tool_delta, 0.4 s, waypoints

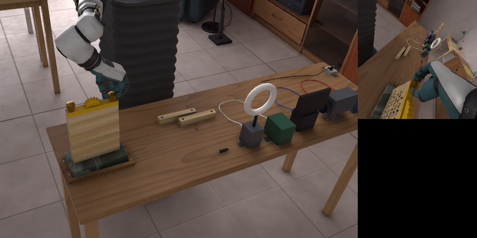R -149 701 958, 0 100 0, 92 0 39, 19, tips 15 29 124, 24 63 125, 6 64 125, -10 40 66, -21 39 59. Base. Camera 968, 5 63 77, 100 -8 0

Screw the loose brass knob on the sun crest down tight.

R500500500501500516484t503528490i498486495m500486495r500500496l501501495 B500500500
